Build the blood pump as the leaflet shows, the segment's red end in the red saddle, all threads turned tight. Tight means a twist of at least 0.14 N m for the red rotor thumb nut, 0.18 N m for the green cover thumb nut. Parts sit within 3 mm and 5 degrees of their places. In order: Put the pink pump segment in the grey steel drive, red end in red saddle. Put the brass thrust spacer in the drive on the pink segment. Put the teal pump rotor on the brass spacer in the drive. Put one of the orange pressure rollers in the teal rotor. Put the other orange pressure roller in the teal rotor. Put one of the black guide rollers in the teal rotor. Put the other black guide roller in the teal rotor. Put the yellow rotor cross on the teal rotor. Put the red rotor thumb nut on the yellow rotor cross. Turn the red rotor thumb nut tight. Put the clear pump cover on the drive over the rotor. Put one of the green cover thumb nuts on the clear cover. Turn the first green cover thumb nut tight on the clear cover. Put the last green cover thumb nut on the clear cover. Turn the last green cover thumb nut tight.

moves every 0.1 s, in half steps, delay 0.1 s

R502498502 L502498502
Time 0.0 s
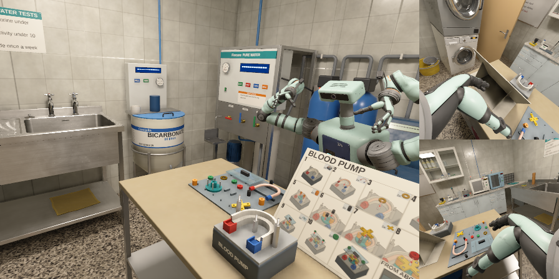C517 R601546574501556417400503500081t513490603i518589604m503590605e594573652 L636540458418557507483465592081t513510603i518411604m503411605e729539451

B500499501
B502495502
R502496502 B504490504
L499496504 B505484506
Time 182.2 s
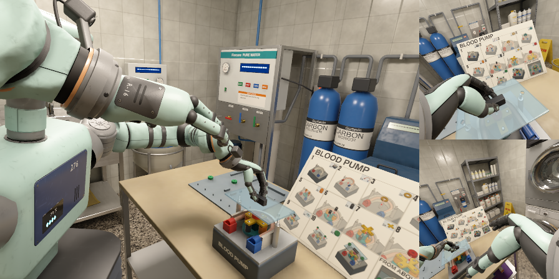C517 R494521328522556580596504471081t513490603i518589604m503590605e437532239 L538584399527588461421498439008t512471604i520451605m504450605e481562469

L498496502500498500500t505476490i497514495
hold
hold
hold
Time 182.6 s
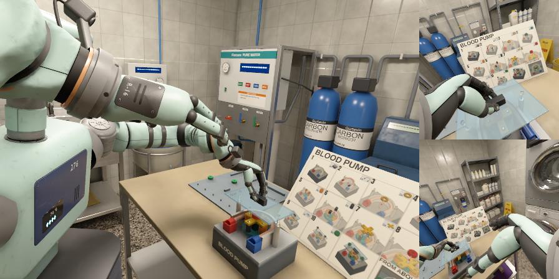C517 R494521328522556580596504471081t513490603i518589604m503590605e437532239 L538584399528588461421498439008t513471605i520451606m504450605e481562469

hold
L496496503
L497498504
L497498504
hold
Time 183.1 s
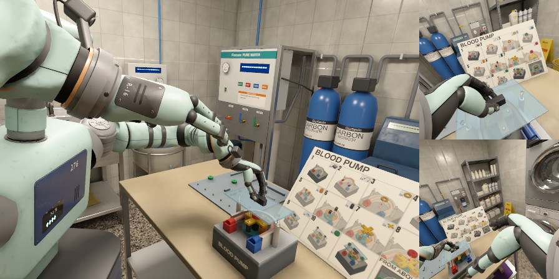C517 R494521328522556580596504471081t513490603i518589604m503590605e437532239 L538584399528588461421498439008t513471605i520451606m504450605e481562470

hold
hold
L498498500499500496500
L496500501501498492500
L496502501501498492500
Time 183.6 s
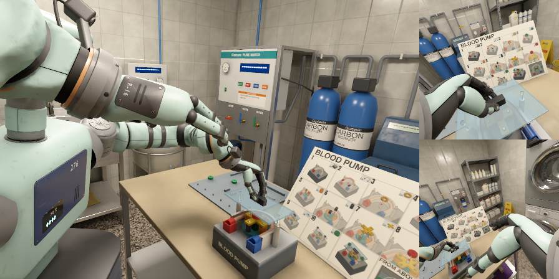C517 R494521328522556580596504471081t513490603i518589604m503590605e437532239 L538584399530587462422500438008t513471605i520451606m504450605e481563470

L498504500
L498506500t503476489i497514494
L498506502
L498506502
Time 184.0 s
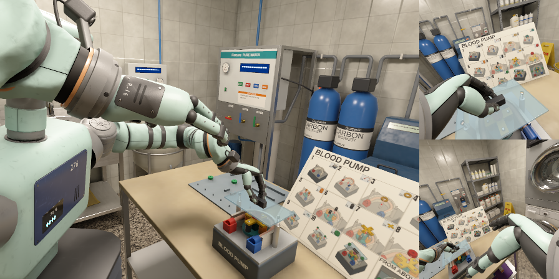C517 R494521328522556580596504471081t513490603i518589604m503590605e437532239 L538586399532587462422501438008t512471604i519451606m504450605e480565470

L496506503
L496508501
L498508500
L498508500
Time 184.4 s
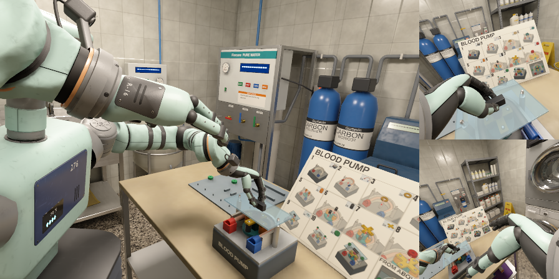C517 R494521328522556580596504471081t513490603i518589604m503590605e437532239 L538589399532587462422502438008t512471604i519451606m504450605e480566470

L496508503
hold
L498498500
hold
hold
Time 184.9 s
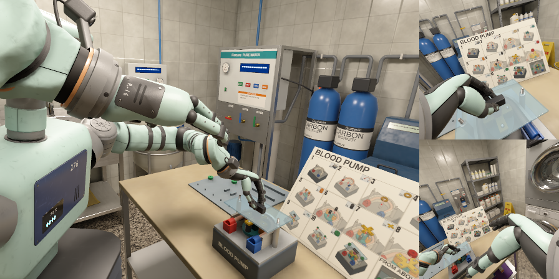C517 R494521328522556580596503471081t513490603i518589604m503590605e437532239 L538590399532587462422502438008t512471604i519451606m504450605e480567470

Lt503479492i499512495m501509496
Lt501491497i500505498m500504498
Lt500501500i499500500m499500500
Lt500501500i499499500m499499500
Lt500501500i499498500m500498500
Lt500501500i500498500m500497500
Lt500504500i500495500m500495500
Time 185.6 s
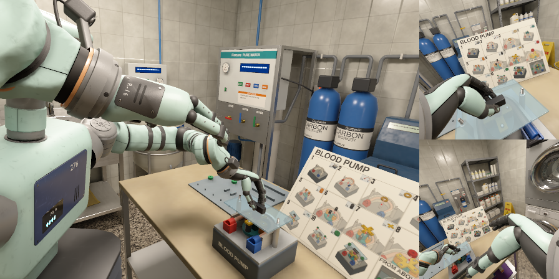C517 R494521328522556580596504471081t513490603i518589604m503590605e437532239 L538590399532587462422501438013t512474605i519448606m504448605e480567470

Lt501507500i500493500m500494500
Lt501505500i501495500m501496500
hold
hold
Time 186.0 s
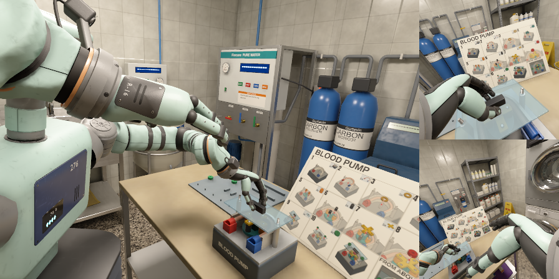C517 R494521328522556580596504471081t513490603i518589604m503590605e437532239 L538590399532587462422501438025t513479605i520442606m505442605e480567470

hold
hold
L496482503
L495464507i500499499m500499500
L494464533504494501500t500506500i500494499m500494500
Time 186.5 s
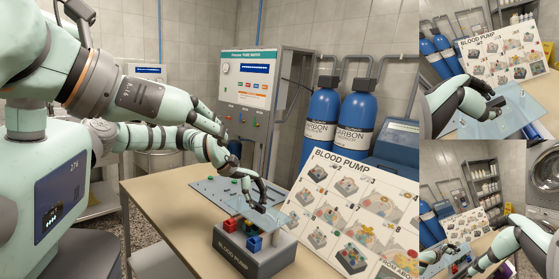C517 R494521328522556580596504471081t513490603i518589604m503590605e437532239 L537587400532587462422501438025t513479605i520442606m505442605e480565471

L495474565511488505500
L496486587515486506500i500496500
L495494600517484506500t500502500
L494502604517482506500
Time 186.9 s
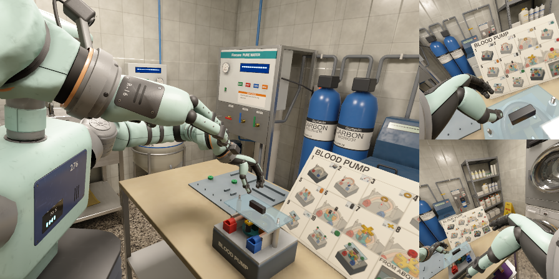C517 R494521328522556580596504471081t513490603i518589604m503590605e437532239 L537584415532591472427505432036t512485605i520437605m505436605e476560476

L494506604514482502500
L493514602510484499500
L493520602505484495500
L493524600503484494500
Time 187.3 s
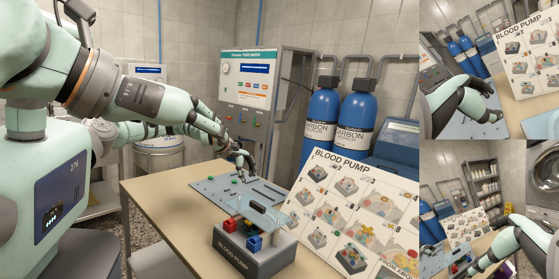C517 R494521328522556580596504471081t513490603i518589604m503590605e437532239 L536587441535593485438511422036t512485605i520437605m505436605e461556489

L493528600503484492500
L493530600503486492500
L495532600501488494500
L495534598500488500500
